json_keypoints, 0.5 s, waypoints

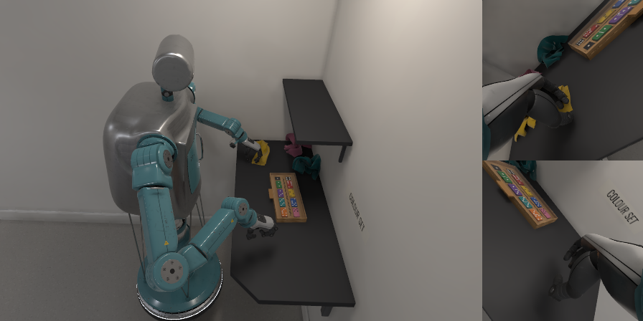R 402 -217 73, 0 0 -100, 97 25 0, 23, tips 16 21 106, 16 73 108, 6 44 74. L 376 316 16, 1 0 -100, -100 -7 -1, 19, tips 15 -31 124, 21 -66 126, 4 -64 126. Base. Camera 322 -902 961, 0 79 -61, 100 2 3
{"right": {"points": [402.2, -216.5, 192.7, 381.1, -221.9, 72.8, 422.3, -211.1, 72.6], "thumb": [16.2, 20.7, 106.2], "index": [16.4, 73.2, 107.8], "middle": [6.4, 43.5, 74.2]}, "left": {"points": [375.5, 316.5, 135.6, 356.8, 314.8, 15.5, 395.9, 317.6, 15.8], "thumb": [15.1, -30.7, 124.3], "index": [21.4, -66.1, 126.4], "middle": [4.4, -63.8, 125.6]}, "base": [0.0, 0.0, 0.000]}

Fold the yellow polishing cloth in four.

{"right": {"points": [402.4, -216.3, 192.8, 381.1, -221.8, 72.9, 422.6, -210.9, 72.7], "thumb": [16.1, 20.5, 106.2], "index": [15.9, 73.2, 107.7], "middle": [6.4, 43.5, 74.3]}, "left": {"points": [375.7, 316.8, 132.9, 363.6, 315.9, 13.0, 386.0, 317.6, 12.8], "thumb": [15.2, -37.8, 124.3], "index": [20.9, -53.6, 125.3], "middle": [4.4, -53.8, 125.4]}, "base": [-0.1, -0.2, 0.000]}
